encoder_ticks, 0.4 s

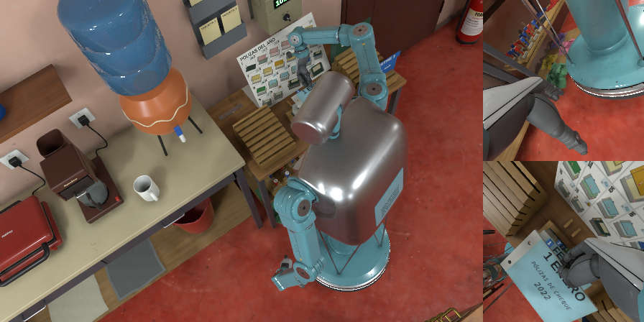R joints 97 57 -100 76 112 -96 30, 421 -347 880, -86 28 -43, 45 1 -89, 0, tips 19 54 117, 22 67 127, 4 64 127. L joints -17 14 8 53 83 -39 -127, 104 322 407, -8 12 -99, -57 81 14, 96, tips 15 12 123, 21 -106 124, 4 -106 125. Torso joints 240. Base. Camera -252 592 2327, 42 -28 -87, -77 -62 -17
3148,2700,911,2917,3321,956,2390,0,19,54,117,22,67,127,4,64,127,1855,2209,2141,2648,2991,1601,602,96,15,12,123,21,-106,124,4,-106,125,240,0,0,2048

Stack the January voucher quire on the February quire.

3132,2696,913,2913,3314,974,2366,0,20,67,109,21,57,126,4,58,125,1855,2209,2141,2648,2991,1601,601,96,15,12,123,21,-106,124,4,-106,125,240,0,0,2048
